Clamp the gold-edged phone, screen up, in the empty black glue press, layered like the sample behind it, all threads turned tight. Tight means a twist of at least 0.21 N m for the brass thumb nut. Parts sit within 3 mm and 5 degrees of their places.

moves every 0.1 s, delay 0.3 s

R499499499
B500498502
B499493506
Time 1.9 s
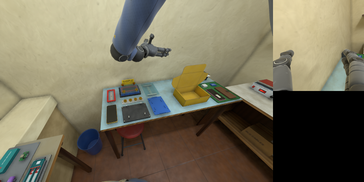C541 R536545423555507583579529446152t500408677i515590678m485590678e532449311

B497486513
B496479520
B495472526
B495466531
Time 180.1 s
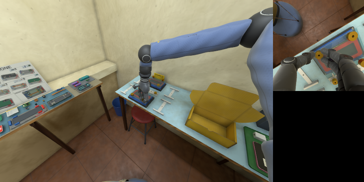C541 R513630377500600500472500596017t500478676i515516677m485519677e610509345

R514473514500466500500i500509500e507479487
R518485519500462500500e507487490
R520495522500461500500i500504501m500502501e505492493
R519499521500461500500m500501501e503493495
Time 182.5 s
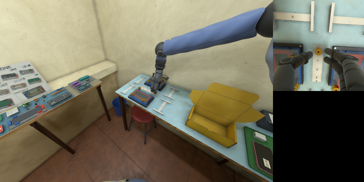C541 R544633410500600500438500421035t500471676i515528678m485528678e615502339

R499512500
R499505499
R499500499
hold
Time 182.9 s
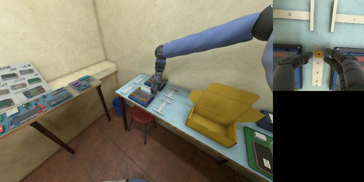C541 R544639411500600500438500421035t500471676i515528678m485528678e615507341

Rt500503501i500495500m500495500
Rt500504501
Rt500504500i500494500m500495500
Rt500506500i500494500m500494500
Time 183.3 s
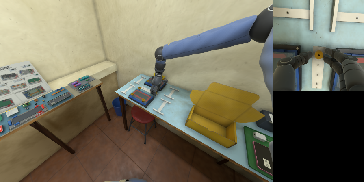C541 R544640411500600500438500421034t500471676i515528678m485527678e615507341

Rt500506500i500495500m500495500
Ri500494500m500495500
Rt500501500i500494500m500494500
Rt500503499i500498499m500497499
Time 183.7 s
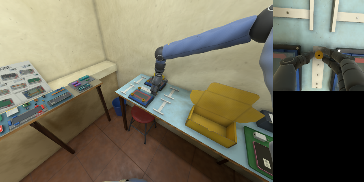C541 R545640411500600500438500421021t500477677i515521678m485521678e615507341

Rt500507497i500496498m500496498
Rt500511496i500495497m500495497
hold
Ri500494498m500494498
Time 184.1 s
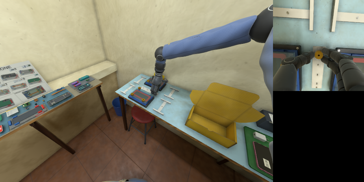C541 R545640411500600500438500421019t500477677i515519678m485519679e615507341

Rt500508497m500493498
hold
hold
R499487499
R499476499500497500500
